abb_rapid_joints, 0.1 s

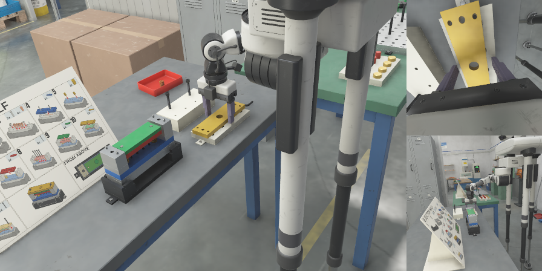R joints 97 89 -102 139 -100 83 -47, 517 -144 39, 0 0 -100, -100 -1 0, 76. Torso joints 668. Base. Camera -157 702 698, 55 -62 -56, -79 -61 -10
MoveAbsJ [96.6,88.9,-102.5,139.0,-100.5,82.7,-47.1], vmax, fine, tool0;
g_MoveTo 76.4;
Set_torso [668.1];
Set_base [0.0,0.0,0.0];

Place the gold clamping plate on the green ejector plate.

MoveAbsJ [96.6,88.6,-103.3,138.9,-101.3,82.3,-47.1], vmax, fine, tool0;
Set_base [-0.2,0.0,0.0];
